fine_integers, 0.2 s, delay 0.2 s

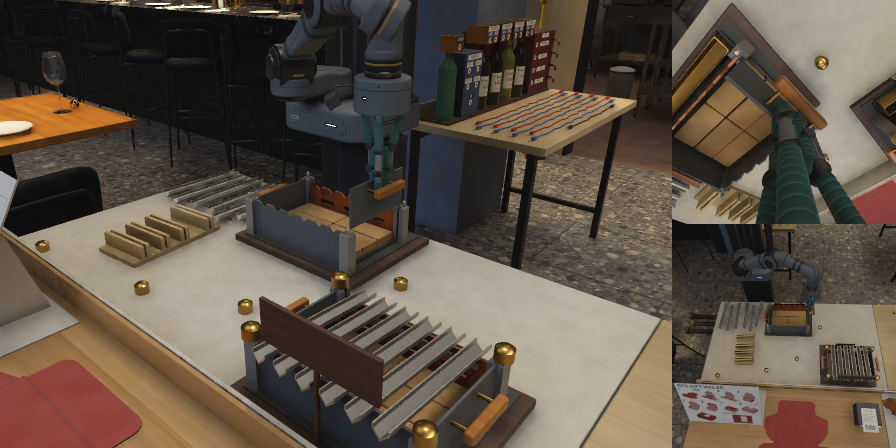R 411 462 175, -1 0 -100, -3 100 0, 9. Base. Camera 1200 1071 544, -67 -61 -41, -67 74 0
41077,46167,17476,424,-31347,46,916,0,0,0

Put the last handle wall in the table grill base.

41049,46149,14857,409,-31354,10,40,-2,10,0
